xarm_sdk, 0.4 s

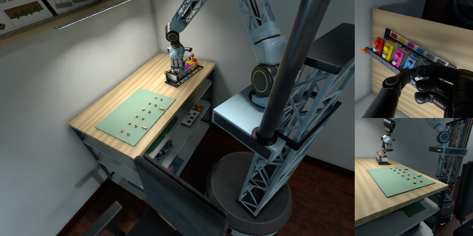R 744 -31 949, 20 -30 -93, -53 77 -36, 0, tips 0 0 176, 30 14 133, 0 15 132, -30 14 133. Base. Camera -237 684 1606, 60 -38 -70, -61 -79 -9
arm.set_servo_cartesian([743.5, -31.3, 949.4, -158.9, -0.2, -145.3])
arm.set_gripper_position(0)
arm.move_thumb(0.0, -0.1, 176.1)
arm.move_index(30.3, 13.8, 132.7)
arm.move_middle(0.0, 14.6, 132.0)
arm.move_ring(-30.3, 14.0, 132.6)
base.move(0.0, 0.0, 0.0)

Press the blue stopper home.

arm.set_servo_cartesian([749.5, -59.1, 942.0, -159.1, -0.2, -145.3])
arm.move_thumb(0.0, 0.4, 175.6)
arm.move_index(30.3, 13.9, 133.0)
arm.move_middle(0.0, 14.5, 131.9)
arm.move_ring(-30.3, 14.7, 132.9)
